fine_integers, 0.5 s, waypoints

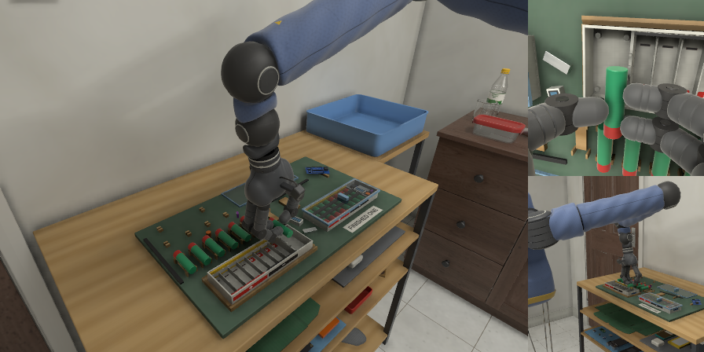R 668 -119 61, -1 -23 -97, 5 97 -23, 10, tips 0 -18 159, 15 15 160, -15 15 160. Base. Camera 288 308 520, 61 -61 -50, -70 -71 1
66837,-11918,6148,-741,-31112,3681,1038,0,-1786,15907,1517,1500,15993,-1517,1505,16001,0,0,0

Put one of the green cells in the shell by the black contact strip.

64277,-10015,5818,-716,-30816,5409,0,0,-1298,15650,1517,1111,15802,-1517,1115,15810,-2,-10,-4
